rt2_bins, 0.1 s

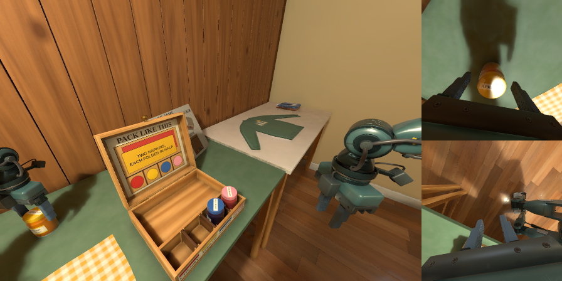R 358 -300 173, -1 1 -100, -100 0 1, 36. L 464 534 76, 0 0 -100, -15 -99 0, 88. Base. Camera 121 -3 508, 88 -3 -46, -4 -100 0

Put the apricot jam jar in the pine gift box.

0 128 128 128 128 128 128 172 128 128 128 128 128 128 143 128 128 128
